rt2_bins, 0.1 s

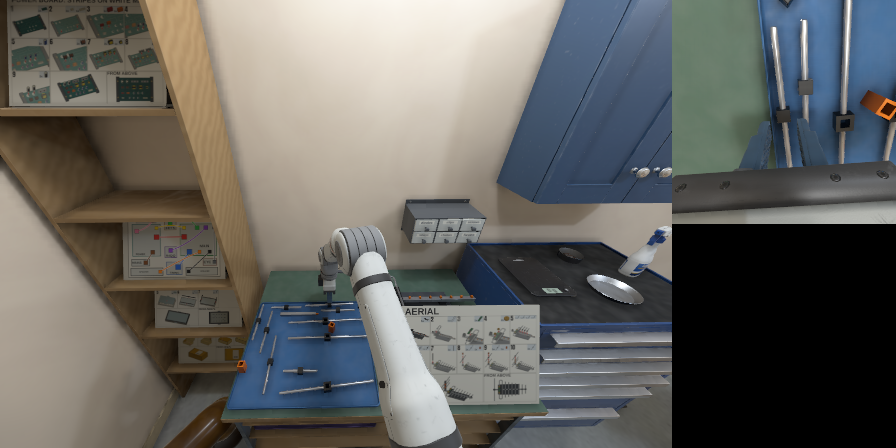R 682 163 864, 0 0 -100, -100 -1 0, 28. Base. Camera 14 148 1619, 86 -2 -51, -2 -100 0

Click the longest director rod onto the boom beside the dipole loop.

0 128 128 122 128 128 130 190 128 128 128
